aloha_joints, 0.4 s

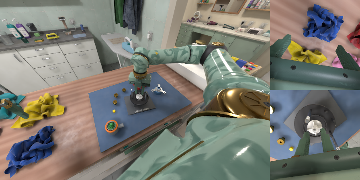R joints 95 69 -92 123 -127 105 75, 397 -306 123, 0 -1 -100, -80 -60 0, 27. L joints 108 41 -95 91 135 -112 87, 525 222 206, 0 0 -100, 0 100 0, 110. Torso joints 328. Base. Head -40 46. Camera 132 -52 516, 54 -44 -72, -64 -77 0
[1.880, 0.712, -1.655, 1.586, 2.349, -1.958, 1.511, 1.00, 1.656, 1.197, -1.612, 2.149, -2.211, 1.837, 1.302, 0.24, 0.328, 0.000, 0.000, 0.000, -0.691, 0.800]

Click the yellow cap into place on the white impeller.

[1.876, 0.712, -1.654, 1.584, 2.346, -1.956, 1.509, 1.00, 1.831, 1.169, -1.592, 2.140, -2.140, 2.001, 1.237, 0.28, 0.329, 0.000, 0.000, 0.000, -0.691, 0.800]
